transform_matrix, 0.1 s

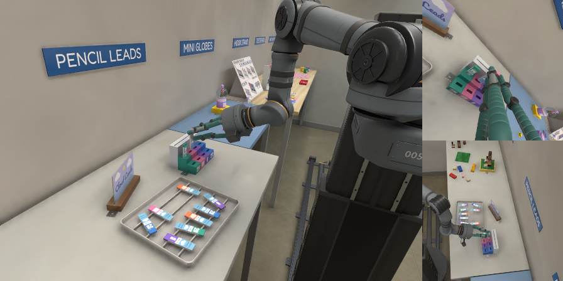R -55 -560 951, 0 -90 -44, 2 -44 90, 23. Base. Camera 639 -190 1293, -83 -36 -43, -43 90 5
matrix: 1.000 0.022 -0.005 -0.055 0.006 -0.445 -0.896 -0.560 -0.022 0.895 -0.445 0.951; gripper: 0.023
base: 0.000 0.000 0.000

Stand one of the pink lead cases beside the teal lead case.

matrix: 1.000 0.011 -0.001 -0.054 0.004 -0.434 -0.901 -0.563 -0.010 0.901 -0.434 0.947; gripper: 0.019
